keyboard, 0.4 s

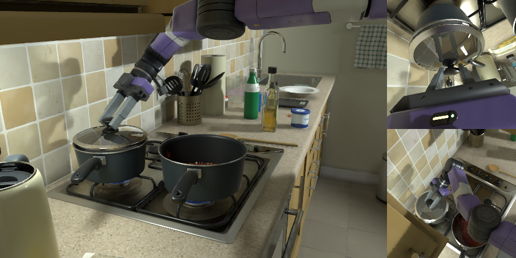R -231 265 914, -51 69 -52, 71 0 -70, 42. Camera 1364, 0 30 95, 100 1 0

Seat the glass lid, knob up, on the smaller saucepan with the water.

> f6 x10
